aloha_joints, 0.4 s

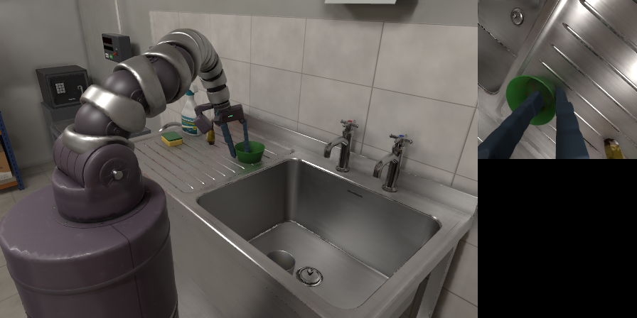R joints 0 25 -20 8 -6 24 -1, 669 247 917, 16 -20 -97, -65 72 -25, 34. Torso joints 290. Camera -193 -569 1458, 66 61 -43, 68 -73 0
[-0.002, 0.439, -0.353, 0.131, -0.100, 0.413, -0.009, 0.29, 0.290]

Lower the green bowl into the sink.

[-0.001, 0.433, -0.356, 0.140, -0.091, 0.404, -0.005, 0.00, 0.290]
